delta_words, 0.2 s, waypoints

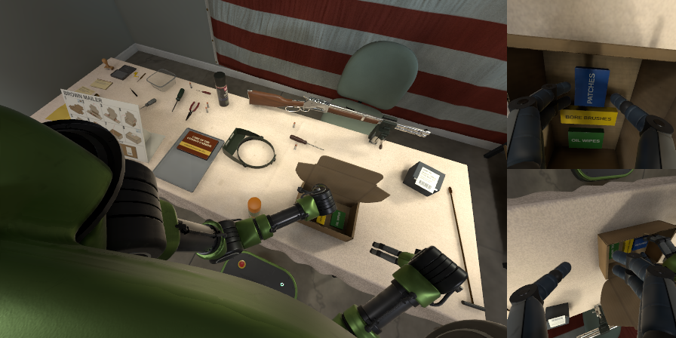R 440 713 80, -11 92 37, -88 -27 39, 60, tips 0 -39 145, 12 38 147, -12 38 146. L 257 841 298, 0 100 1, 41 -1 91, 57, tips 0 37 144, 12 -38 146, -12 -38 146. Base. Head 24 60. Camera 1627, 0 87 50, 100 0 0

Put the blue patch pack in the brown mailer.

R right 0 tipaway 0 open 1t500500500i500500500m500500500 L left 11 up 43 away 3 tipnear 1 ccw 5 tipright 3 open 37t500521501i500481500m500481500 B500500500 E499500
